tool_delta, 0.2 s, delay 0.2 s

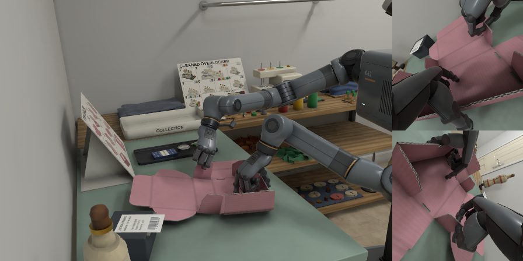R -15 521 1098, -44 90 4, 4 7 -100, 0, tips 18 37 106, 24 53 109, 6 44 72, -13 40 64. L 148 555 972, 15 99 8, 92 -17 34, 64, tips 17 8 122, 28 -99 125, 6 -44 75, -13 -40 66. Base. Camera 581, -2 33 94, 100 5 0

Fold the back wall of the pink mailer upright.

R535501484500499500500t502514493i499484490m500500495r500500496 L496500513493498499495t501500500i499509502m500500499r500500500 B500500500
